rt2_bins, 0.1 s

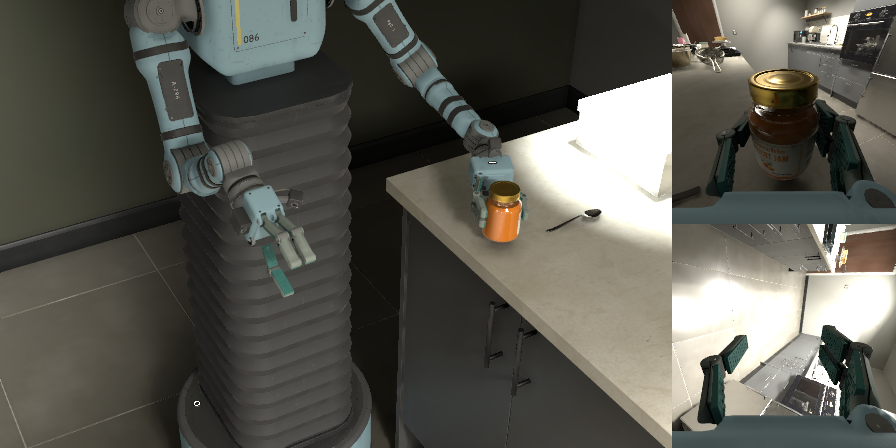R 591 -205 213, 89 5 -46, 46 6 89, 90. L 455 317 80, 90 -39 -18, -39 -92 1, 70. Camera 1754 -743 1186, -73 39 -57, 47 88 -1

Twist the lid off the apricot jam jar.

0 128 128 128 128 128 128 71 133 114 128 127 125 121 127
